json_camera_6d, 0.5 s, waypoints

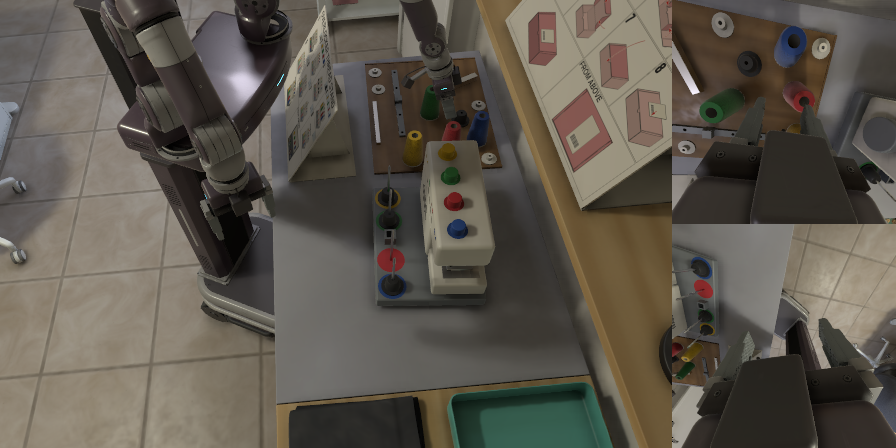R -173 -8 1034, 5 55 83, -89 41 -21, 94. L 307 -320 1489, 34 55 77, 0 81 -58, 52. Base. Camera 1226, -5 -55 -83
{"right": {"position": [-0.173, -0.008, 1.034], "rotation": [0.455, 0.731, -0.509, -0.889, 0.406, -0.211], "gripper": 0.094}, "left": {"position": [0.307, -0.320, 1.489], "rotation": [0.942, -0.196, -0.272, 0.001, 0.814, -0.581], "gripper": 0.052}, "base": [0.000, 0.000, 0.000]}

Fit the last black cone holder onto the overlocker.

{"right": {"position": [-0.172, -0.009, 1.035], "rotation": [0.455, 0.731, -0.509, -0.889, 0.406, -0.211], "gripper": 0.094}, "left": {"position": [0.362, -0.348, 1.581], "rotation": [0.974, -0.162, -0.161, 0.048, 0.834, -0.550], "gripper": 0.052}, "base": [0.000, 0.000, 0.000]}
